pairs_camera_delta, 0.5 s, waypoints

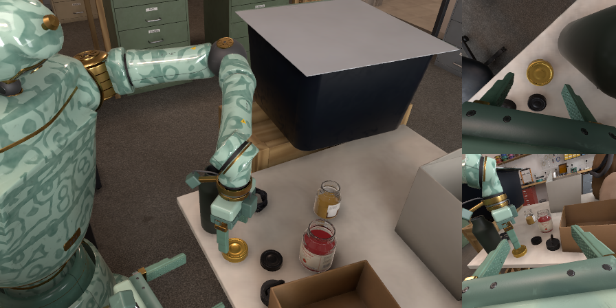R -56 215 647, 80 -28 53, 59 50 -63, 106. L 6 167 844, 0 79 62, 46 -55 70, 83. Camera 723, 0 -79 -62

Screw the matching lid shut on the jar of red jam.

R: position x=+0 y=+0 z=+0 rotation rx=+0.0 ry=+0.1 rz=+0.0 | L: position x=+3 y=+44 z=+37 rotation rx=+0.1 ry=+0.0 rz=-0.4
